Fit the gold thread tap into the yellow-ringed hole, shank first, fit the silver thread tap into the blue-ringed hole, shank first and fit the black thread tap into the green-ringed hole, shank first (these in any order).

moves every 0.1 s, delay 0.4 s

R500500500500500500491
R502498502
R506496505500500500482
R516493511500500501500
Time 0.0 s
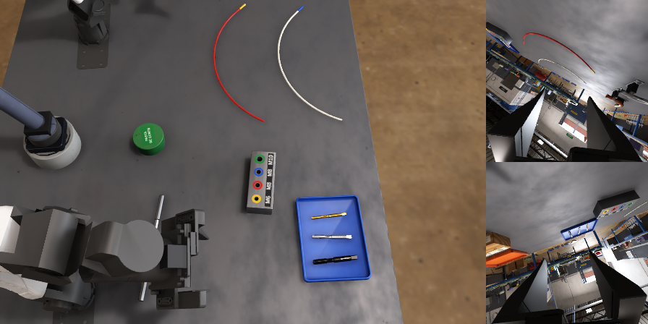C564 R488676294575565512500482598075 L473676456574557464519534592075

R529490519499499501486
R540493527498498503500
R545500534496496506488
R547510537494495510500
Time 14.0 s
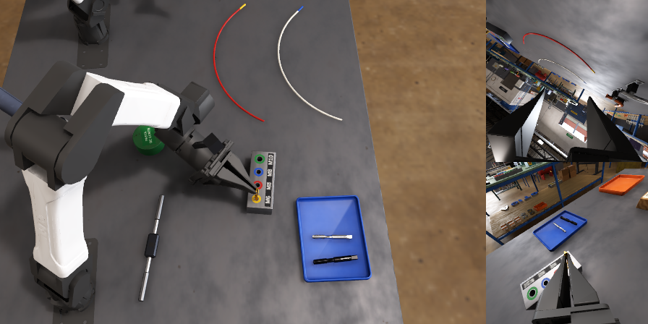C564 R508688331576542450445500417004 L473676456574557464519534592075

hold
R496516497500500505500
hold
hold
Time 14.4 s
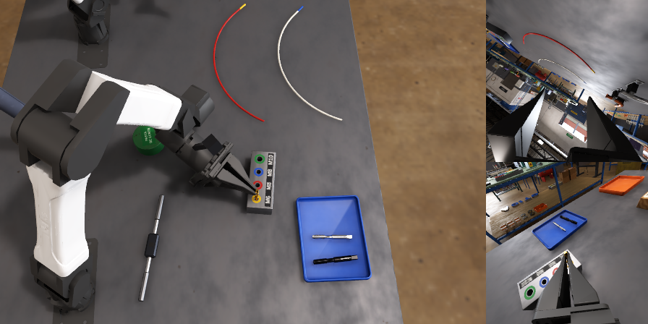C564 R508690332576540449445499416005 L473676456574557464519534592075

R498512498500500504510
R499508498500500503516
R499504500500500502500
R499501501500500500500
R500500500
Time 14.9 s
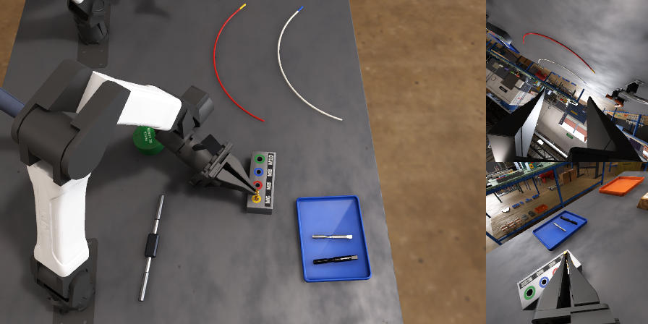C564 R508690331577540449445500417014 L473676456574557464519534592075

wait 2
R498496503
R495490504501500500500
R493482506503502500500
R491475508506503499500
R492471509511506498500
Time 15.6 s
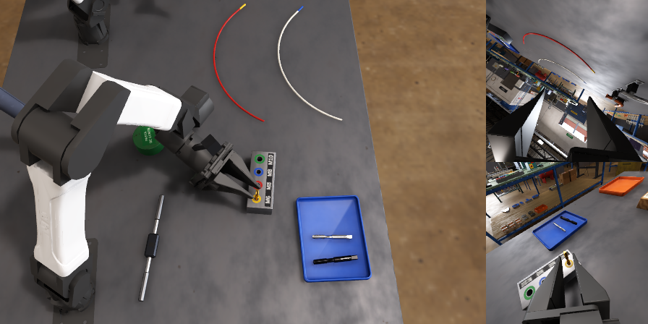C564 R508689332577540449445499416021 L473676456574557464519534592075

R493473506514508497500
R495478504517511497500
R497484502519512497500
R499488501520512497500
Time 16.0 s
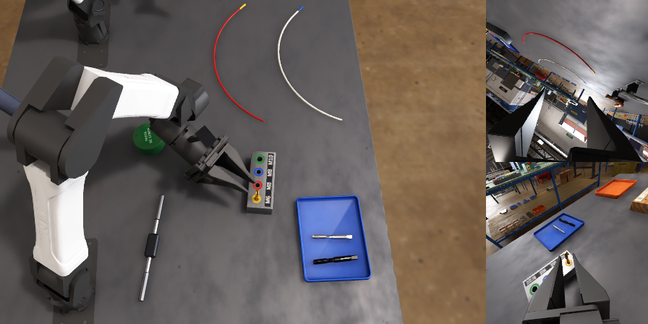C564 R505683333575541448442503419021 L473676456574557464519534592075

R501491499519512496500
R503491497519514496500
R505491496519514496500
R506492496519514496500
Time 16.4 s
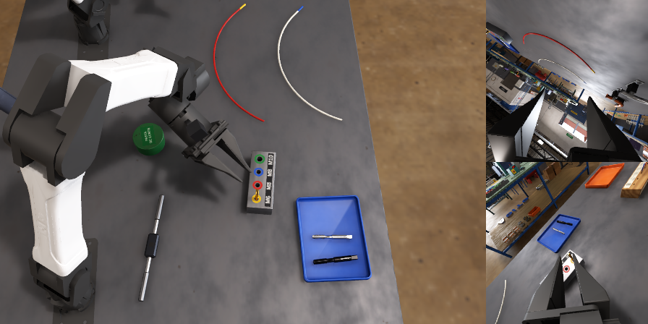C564 R504677334569550447431522431021 L473676456574557464519534592075

R506494495518514496500
R507495494518514496500
R507496494518515496500
R509497494518515496500
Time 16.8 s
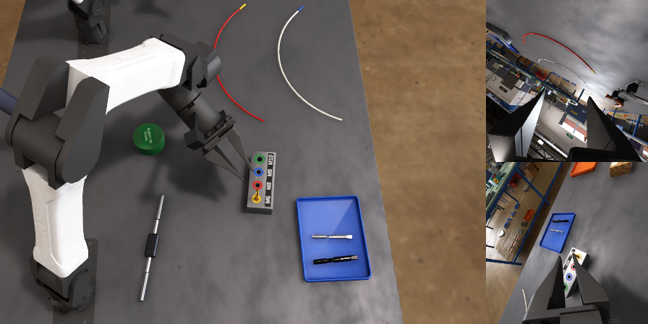C564 R505676333562559448422539451021 L473676456574557464519534592075

R510497495519515495500
R511499494518515495500
R512500494518515494500
R513500494518516494500
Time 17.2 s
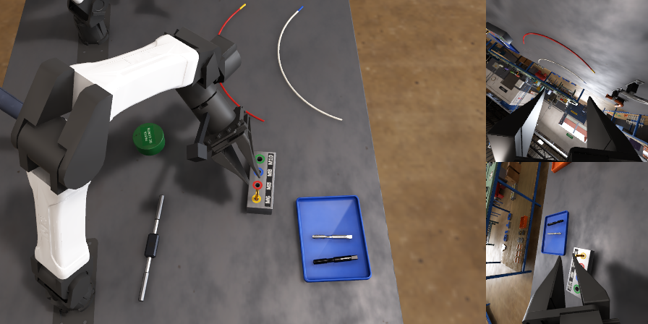C564 R508676330555567450417550476021 L473676456574557464519534592075

R514502495519516494500
R515502495519516494500
R515503495518516493500
R515503495518516493500
